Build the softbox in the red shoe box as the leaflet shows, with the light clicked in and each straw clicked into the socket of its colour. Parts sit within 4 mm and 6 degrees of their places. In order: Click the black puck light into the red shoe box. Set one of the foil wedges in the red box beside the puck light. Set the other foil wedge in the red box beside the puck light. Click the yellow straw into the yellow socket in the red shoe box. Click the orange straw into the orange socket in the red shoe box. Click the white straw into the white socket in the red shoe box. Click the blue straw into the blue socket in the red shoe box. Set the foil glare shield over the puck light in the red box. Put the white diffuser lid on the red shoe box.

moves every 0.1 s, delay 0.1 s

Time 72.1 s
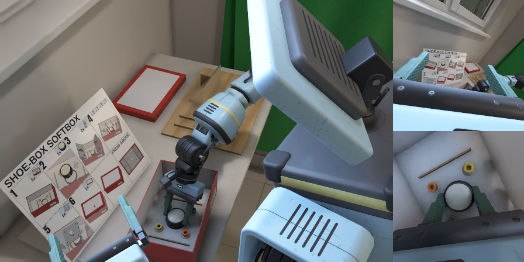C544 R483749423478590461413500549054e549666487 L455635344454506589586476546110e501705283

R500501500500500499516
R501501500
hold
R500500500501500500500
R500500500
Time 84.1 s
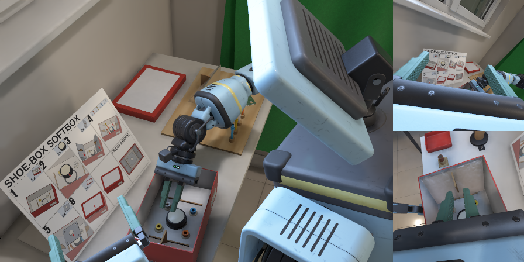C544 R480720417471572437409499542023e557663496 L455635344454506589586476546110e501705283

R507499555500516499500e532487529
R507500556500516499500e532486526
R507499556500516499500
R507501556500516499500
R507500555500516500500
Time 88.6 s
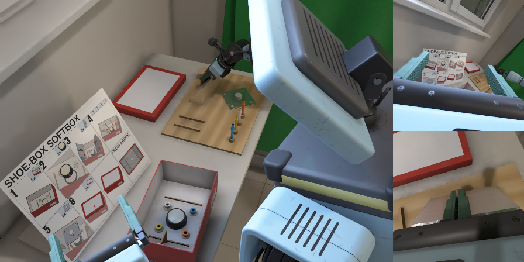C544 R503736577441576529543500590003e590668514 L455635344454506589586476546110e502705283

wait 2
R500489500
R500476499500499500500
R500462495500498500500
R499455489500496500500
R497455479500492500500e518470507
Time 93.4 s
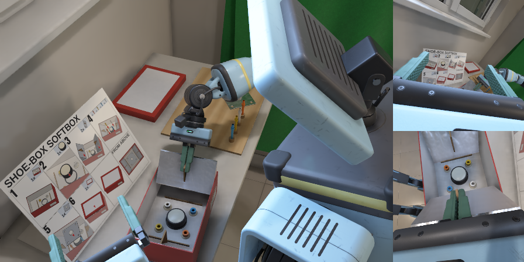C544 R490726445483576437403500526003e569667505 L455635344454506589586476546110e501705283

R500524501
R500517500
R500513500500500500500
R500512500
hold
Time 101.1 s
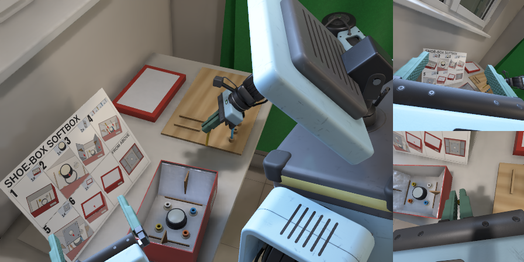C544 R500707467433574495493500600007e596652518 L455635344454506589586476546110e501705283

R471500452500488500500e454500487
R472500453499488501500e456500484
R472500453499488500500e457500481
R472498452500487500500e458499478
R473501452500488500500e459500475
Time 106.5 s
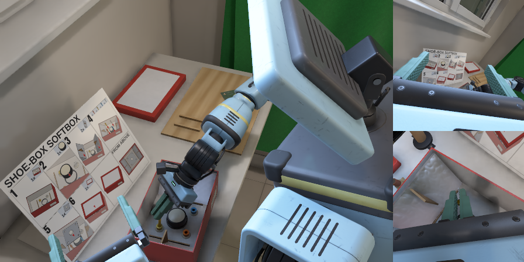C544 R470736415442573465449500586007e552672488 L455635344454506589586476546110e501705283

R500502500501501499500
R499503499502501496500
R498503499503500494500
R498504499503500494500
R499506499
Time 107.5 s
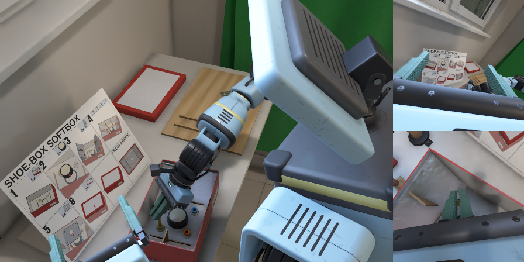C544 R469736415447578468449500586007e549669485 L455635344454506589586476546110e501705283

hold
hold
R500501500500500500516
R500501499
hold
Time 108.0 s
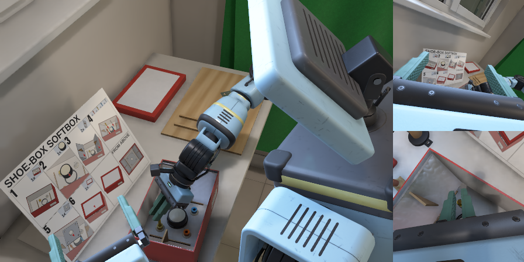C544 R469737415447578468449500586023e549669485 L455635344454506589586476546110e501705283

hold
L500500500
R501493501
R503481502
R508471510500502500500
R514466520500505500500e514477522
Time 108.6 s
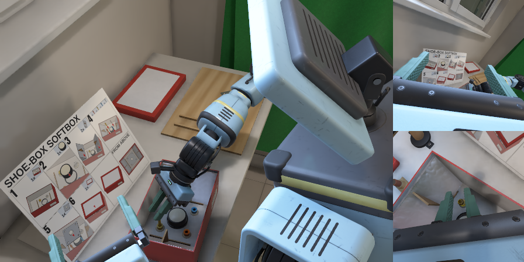C544 R470731416446578468449500586023e550665488 L455635344454506589586476546110e501705283

R520472532500508500500e522481528
R525485541500511501500e531491532
R528495546500513501500e536500532
R528499548500513501500e539502530
R528501548500513501500e541503527
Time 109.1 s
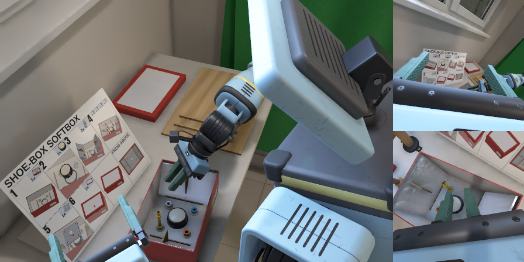C544 R482721436440578479467499594023e567660505 L455635344454506589586476546110e501705283

R528500548500513501503e542502524
R528500548500514501500e543501521
R529501548500514500500e544501518
R529500548500513501500e545500515
R529501548501513501500e546500513
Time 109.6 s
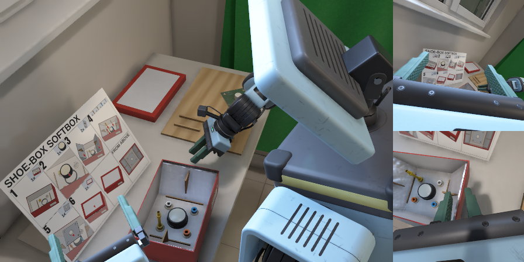C544 R498721462436576495492499600026e592661516 L455635344454506589586476546110e502705283

R529500548501513501500e546499510
R528499548500513501500e546497507
R529500548500513501500e545497504
R529500548500513501500e544497501
R529500548500513501500e542497498
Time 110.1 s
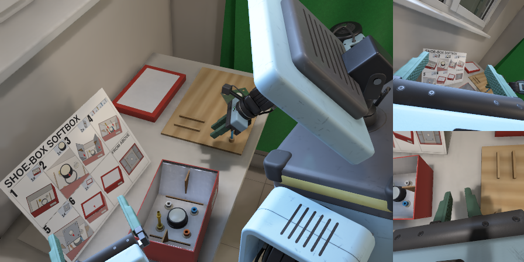C544 R514721489435575512516499599026e617659519 L455635344454506589586476546110e501705283

R529499548500514501500e540496496
R529500548500514501500e539495495
R530501548500513501503
R530500548501513501500
R530500548501513501500
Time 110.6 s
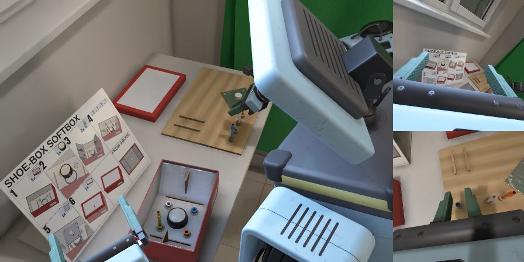C544 R531721515438573528541499591029e638657516 L455635344454506589586476546110e501705283

R527501544500512501500
R525502540500511500500
R517507528500508500500
R508514513
R502513503
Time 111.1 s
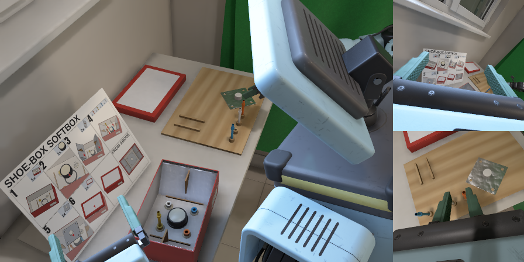C544 R543723535444573539557500582029e647657513 L455635344454506589586476546110e501705283

R500506500500501500500
R500501500
hold
hold
R497503502
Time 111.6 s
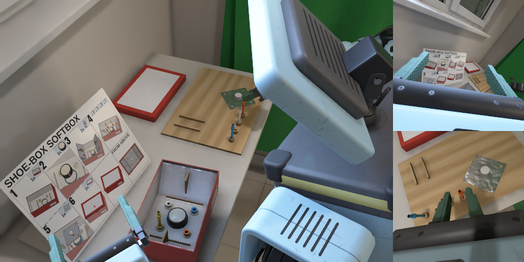C544 R543725535444573540558500582029e646658513 L455635344454506589586476546110e501705283

R492507506501500500493
R490511508
R491514507500499501500e488503504
R494514503e491502503
R498511501e494502502
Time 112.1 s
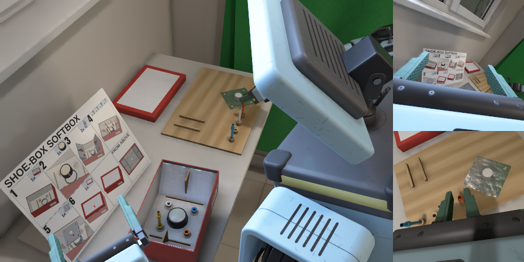C544 R539731538443572540557500582022e641659515 L455635344454506589586476546110e501705283

R501508500
R500504501
R500502500
hold
hold
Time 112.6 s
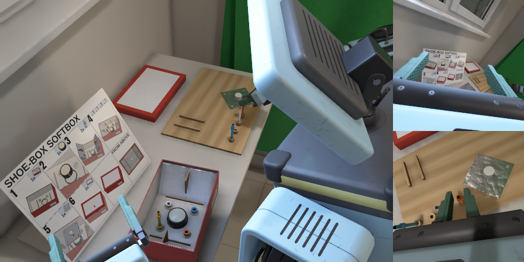C544 R539734538443572540557500582022e640660515 L455635344454506589586476546110e501705283

R500500500500500500479
hold
hold
hold
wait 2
R500489500
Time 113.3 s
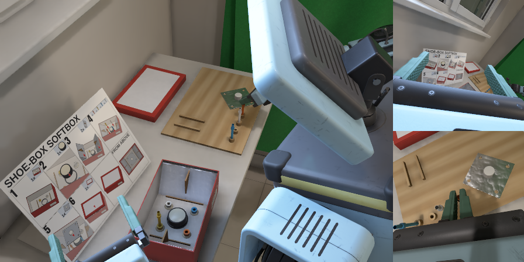C544 R539734538443572540557500582007e640660515 L455635344454506589586476546110e501705283

R500476499
R499463496
R496456491500498500500
R492456482500495499500
R488462471500492499500
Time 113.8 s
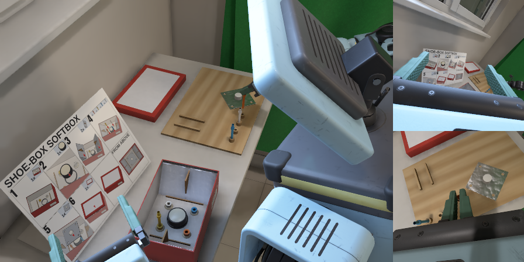C544 R538717535442572539555500583007e644655514 L455635344454506589586476546110e501705283

R484473461500490500500
R481483454500488500500e488493505
R479492451500487500500
R479497450500487500500
R480501449499487500500
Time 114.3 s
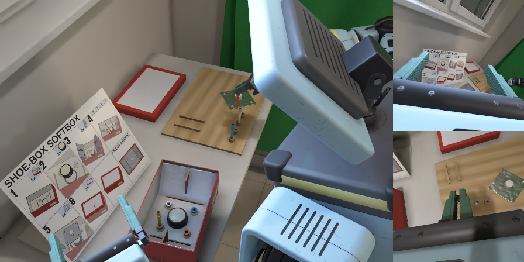C544 R528706512436572526537499593007e636653517 L455635344454506589586476546110e501705283

R480500449499487500500
R480500449500487500500e467501506
R479500449500487500500e464500505
R479500450500487500500e461501503
R480500449499487500500e459501501
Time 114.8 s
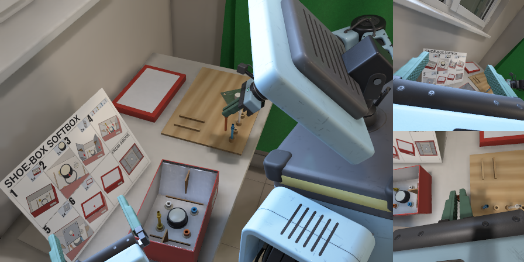C544 R517706484432572509513500599007e617654520 L455635344454506589586476546110e502705283

R481501449499487500500e458502499
R481500449500487500500e457502497
R481500450500487500500e455502493
R481500450500487500500e455502490
R481500449500487500500e455501488
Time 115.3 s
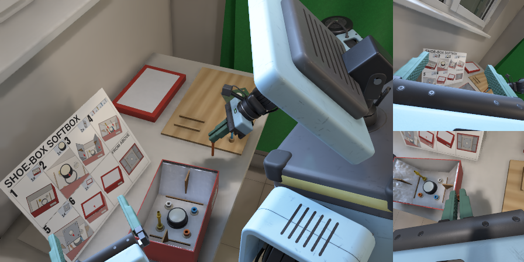C544 R506706457432573492488500599007e593655517 L455635344454506589586476546110e501705283

R481500449499487500500e455501484
R481500449499487500500e457501482
R481501450500487500500e458501479
R482506451500487500500e460504477
R483513453500487500500e464509476
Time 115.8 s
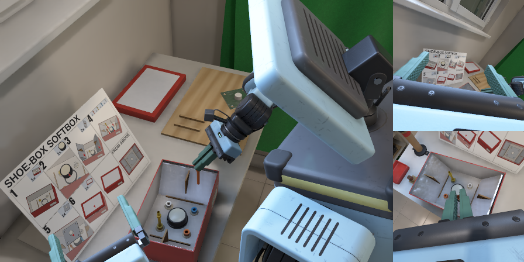C544 R496706429436573475464500593007e569656506 L455635344454506589586476546110e502705283

R486522461500490500500e472516478
R490529471499493501500e480521481
R494536481499495501500e489526487
R496538490500497500500e495527490
R498531496e500522493
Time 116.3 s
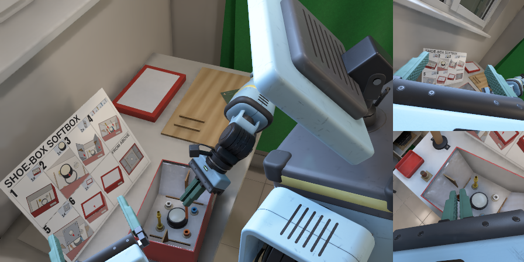C544 R490722412440572465450501587007e559668496 L455635344454506589586476546110e501705283

R500523499e502516496
R500512500
hold
hold
R501500500
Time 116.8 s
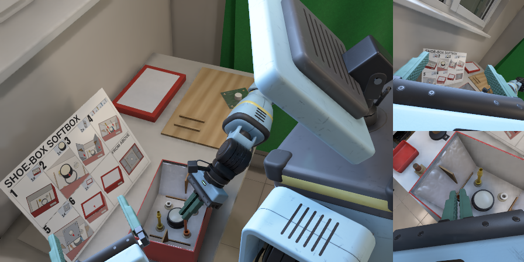C544 R489730411440573465450500587007e559672495 L455635344454506589586476546110e502705283

hold
R501501500
R502502500500500501500
R502504500
R501505500
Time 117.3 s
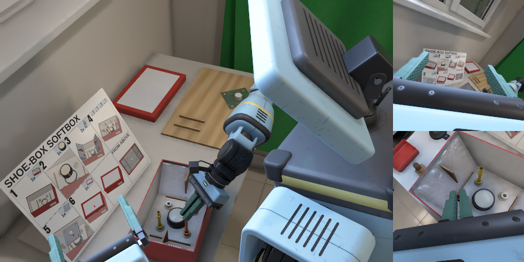C544 R490731411440572465450500587007e560673496 L455635344454506589586476546110e502705283

R499505500
R500506500
R500506500
R500506500
R500505500
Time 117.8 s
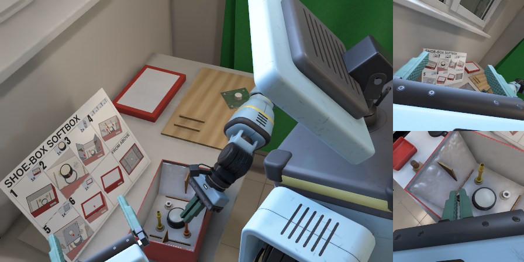C544 R490734411440572465450500587007e560676495 L455635344454506589586476546110e502705283

R500505500
R500506500
R500507500
R500510500
R500500500
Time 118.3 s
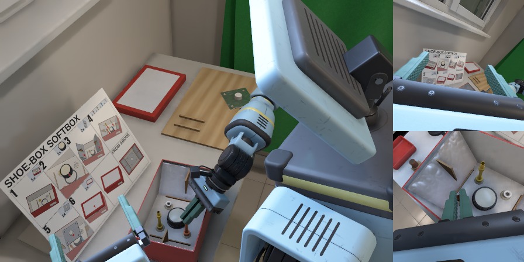C544 R490735411439571465450500587007e561677495 L455635344454506589586476546110e502705283

L499500500
hold
hold
hold
hold
R500500500500500500516
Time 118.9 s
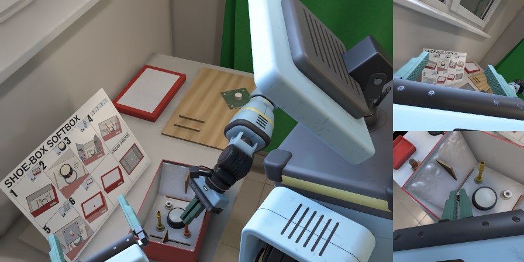C544 R490735411440572465450500587007e561677495 L455635344454506589586476546110e501705283

hold
hold
R500500501
R501495501
R503484502
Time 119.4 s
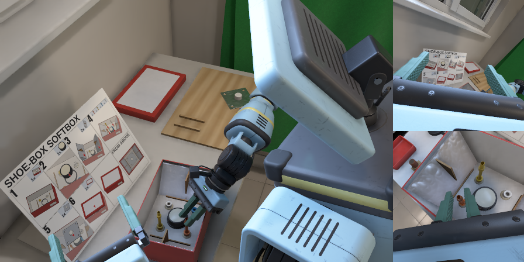C544 R490735411440572465450500587023e561677495 L455635344454506589586476546110e502705283

R506474508501501500500e503480509
R510469519501504500500e510475517
R515472531500506500500e521479523
R519485542499509499500e533489527
R520494548500510499500e540494526
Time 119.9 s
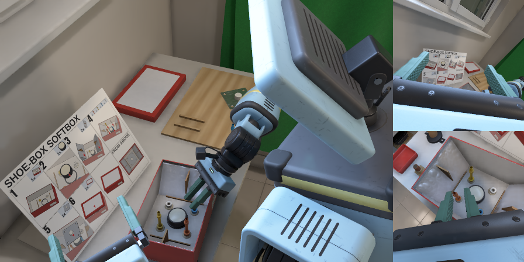C544 R496721421438572470456500590023e570667505 L455635344454506589586476546110e502705283

R520498550500511500500e543496524
R520500550500511500500e545496521
R520501550500511500500e546496518
R520500550500511500503e547494515
R521501550500511499500e547494512
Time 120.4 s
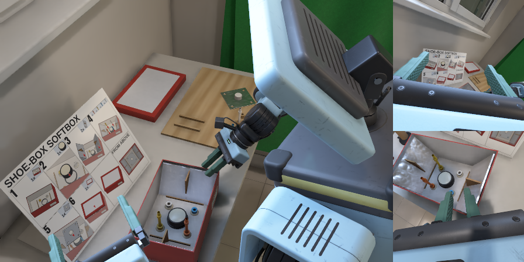C544 R507720449433572483476500597023e595664516 L455635344454506589586476546110e502705283

R520500550501511499500e547493509
R520500550500511500500e546492505
R520500550500511500500e545492503
R521500550500511500500e543493500
R521500550501512500500e541492498
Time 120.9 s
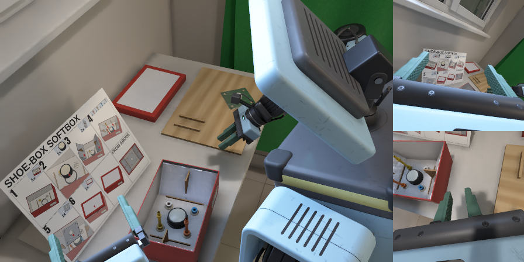C544 R518720476431573498497500600026e621660519 L455635344454506589586476546110e502705283

R521500550500512500500
R521500551500511499500
R521500551500511499500
R521499550500511500503
R522500550501511500500
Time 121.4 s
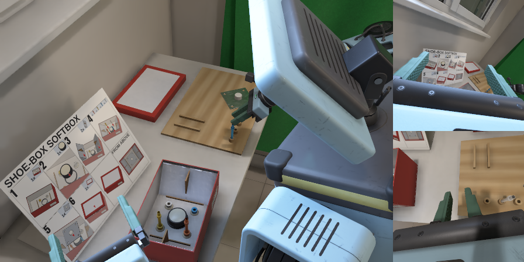C544 R530720504433573512518500598026e640657515 L455635344454506589586476546110e502705283

R520501548501511500500
R518503542500510500500
R513506531500507500500
R507512516
R502514505
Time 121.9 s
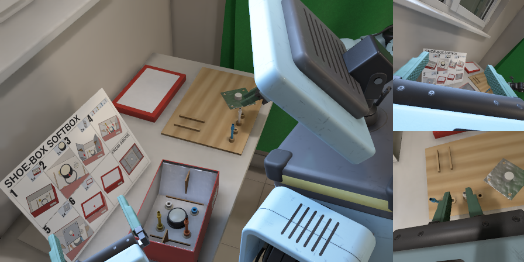C544 R539722525435573524534500594029e648657513 L455635344454506589586476546110e502705283

hold
hold
hold
R500500500
R499501500
R495504502e492499503
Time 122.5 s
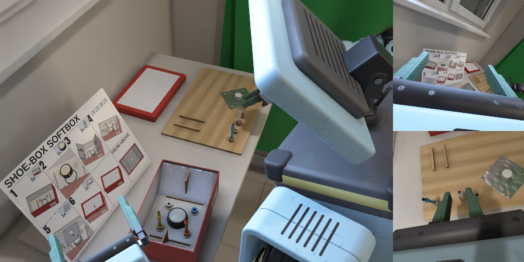C544 R540725526436573524534500594029e647657513 L455635344454506589586476546110e502705283

R490508503500501499493
R489512504
R492517503499500500500
R495514502
R498510500
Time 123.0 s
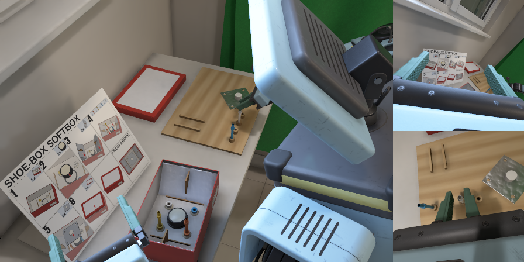C544 R535731528436573524535500594022e640659515 L455635344454506589586476546110e502705283

R500506500
R501504500
R500502500
hold
hold
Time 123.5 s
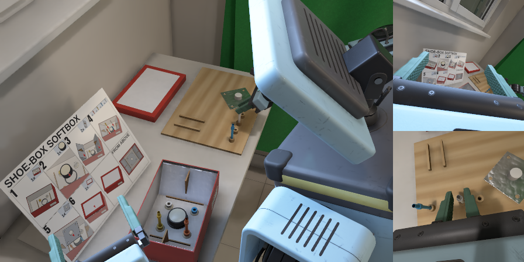C544 R535734527436573524535500594022e640660515 L455635344454506589586476546110e502705283

R500500500500500500479
hold
hold
hold
hold
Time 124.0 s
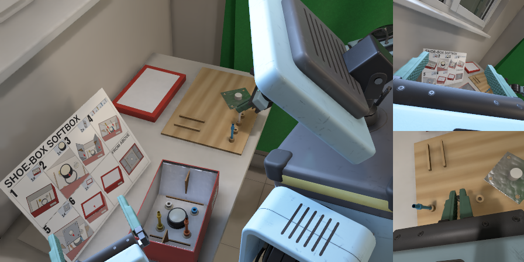C544 R535734527436573524535500594007e640660515 L455635344454506589586476546110e502705283

hold
R500487500
R500473499
R498460495500499500500
R494454490500498500500
R486455480500495500500e497486502
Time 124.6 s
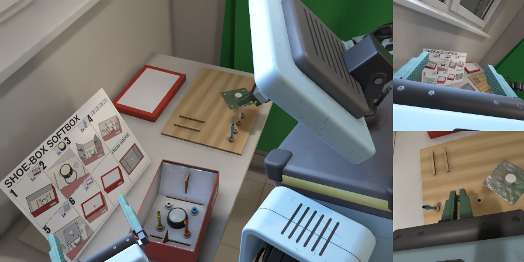C544 R534721526436573523534500594007e643656514 L455635344454506589586476546110e502705283

R479463469500491499500e487489505
R473475460500489499500e477495507
R470487455500488500500e469498508
R469496452500487500500e465497509
R469499452500487500500
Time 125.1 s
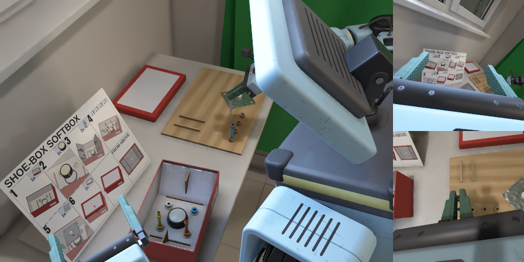C544 R521706506433573511516500599007e630652518 L455635344454506589586476546110e502705283

R468499452500487500500
R468500451500486500500
R469500452500486500500e455499500
R469500452500487500500e454497498
R469500452500487500500e452498494
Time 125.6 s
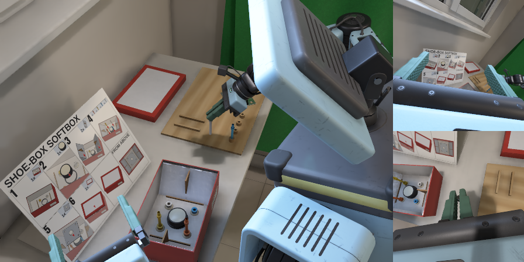C544 R504706480433574494491499600007e605652519 L455635344454506589586476546110e502705283

R470500452499487500500e453500491
R470499452499487501500e454499488
R470501452500487500500e454500485
R470504453500487500500e455502482
R471510455500487500500e457505479
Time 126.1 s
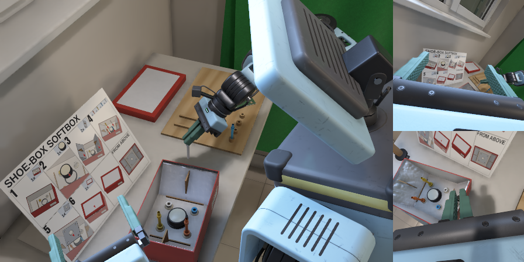C544 R487706453436574477466500594007e579652512 L455635344454506589586476546110e502705283

R476521461500489500500e463512480
R481529469500492501500e471517481
R487537480500495501500
R492538489500497501500
R498536495
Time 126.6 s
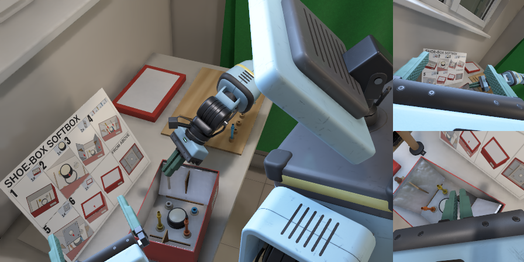C544 R476721436441574467452500587007e565662502 L455635344454506589586476546110e502705283

R500525499500499500500
R500513500
hold
hold
hold
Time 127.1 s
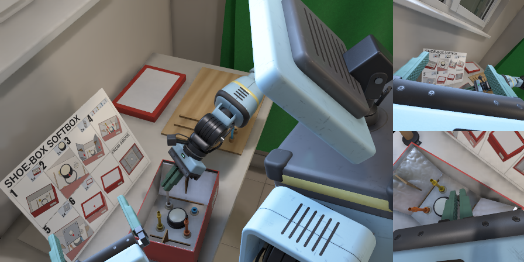C544 R476730435441574467450500587007e564667501 L455635344454506589586476546110e502705283

R501500501
R501501501
R501503500
R501505500
R500506500499501500500
R500506500
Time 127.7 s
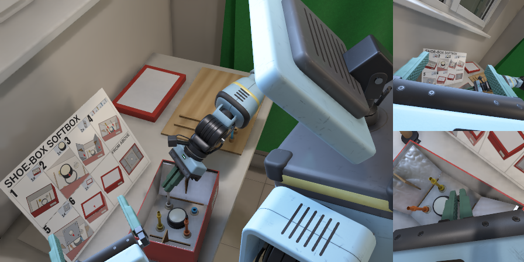C544 R476732436441573466451500587007e565668501 L455635344454506589586476546110e502705283

R500505500500500500500
R500506500e498499499
R500506500
R500506500
R500506500
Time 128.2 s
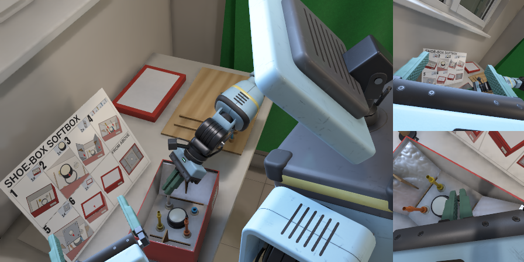C544 R476735435441573466451500587007e565669501 L455635344454506589586476546110e502705283

R500506500
R500509501
R499500500500500500500
R500500500500500499500
hold
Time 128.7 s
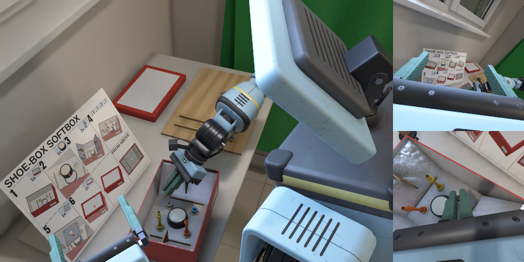C544 R476735435441573466451500587007e565670501 L455635344454506589586476546110e502705283

hold
hold
hold
R500500500500500500516
hold
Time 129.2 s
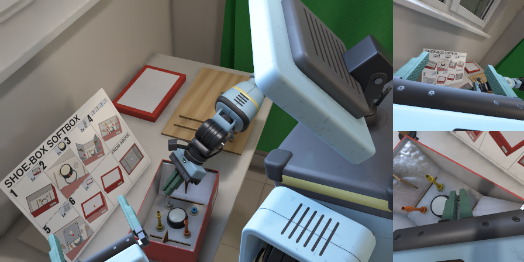C544 R476735435441573466451500587013e565670501 L455635344454506589586476546110e502705283

R501500501
R501500501501500499500
hold
R501492500500500500500
R503480502
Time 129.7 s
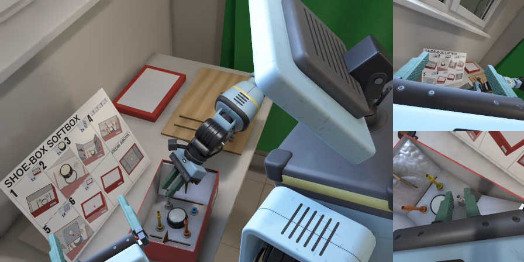C544 R476734436441574467451500587023e565669501 L455635344454506589586476546110e502705283

R509471510500502500500
R517468519500504500500e520478518
R525475530500507500500e531482522
R530487538500509499500e540492523
R533496542500510499500e545498521
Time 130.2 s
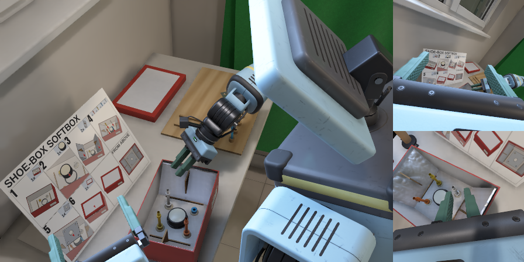C544 R487720448438574473460500592023e578661511 L455635344454506589586476546110e502705283

R534500543500511500503e547499519
R533501543500511500500e548499516
R533501542500511500500e548499512
R533499542500511500500e549497509
R534501543500511499500e549495506
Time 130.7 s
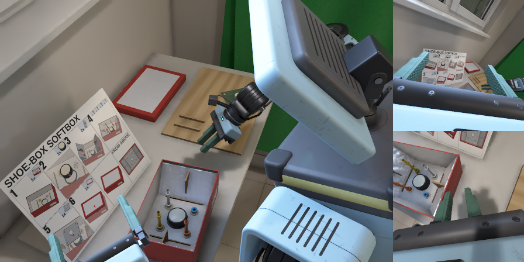C544 R505720472434574486480500598026e605660519 L455635344454506589586476546110e502705283

R534501543500511499500
R533499543500510500500
R533500542500510500503
R533500542501511499500
R531501540501510499500e539492493
